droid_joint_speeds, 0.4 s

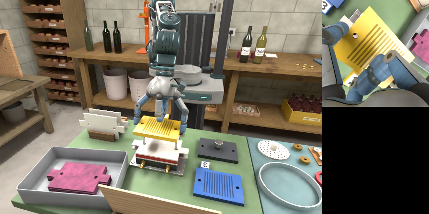R joints 79 -98 27 90 9 44 103, 583 -43 149, 34 -1 -94, -3 -100 0, 138, tips 0 -76 158, -23 0 97, 0 82 156, 14 0 130. Torso joints 545. Base. Camera 1117 76 510, -86 -19 -48, -22 98 1

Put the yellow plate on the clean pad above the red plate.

[-0.01, 0.00, 0.04, 0.02, -0.01, -0.06, 0.01, 0.23, 0.000, 0.000, 0.000, 0.000, 0.000, 0.000, 0.000, 0.000, 0.000, 0.000, 0.000, 0.000, 0.000, 0.000, 0.000, 0.000]
